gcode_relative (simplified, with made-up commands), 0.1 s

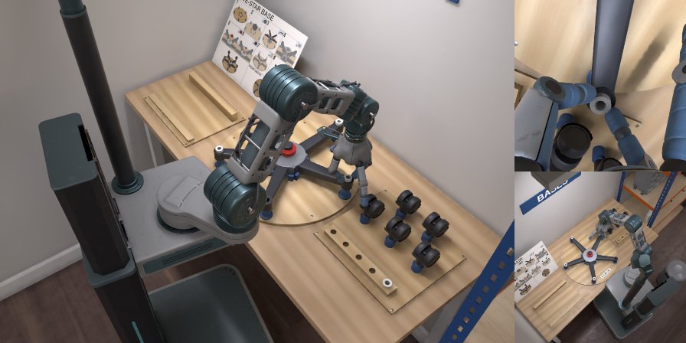R 539 -50 89, 1 1 -100, 99 -13 1, 22, tips 0 -20 158, 111 0 149, 0 21 158, -108 0 150. Base. Camera -83 -820 1130, 27 63 -73, 91 -41 -1

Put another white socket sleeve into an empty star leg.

G91 G1 X0.0 Y0.0 Z0.0 A0.0 B0.0 C0.0 S33.0
M100 (thumb) 0.0 -4.1 0.0
M100 (index) 3.0 0.0 -1.6
M100 (middle) 0.0 3.6 0.0
M100 (ring) -3.1 0.0 -2.1
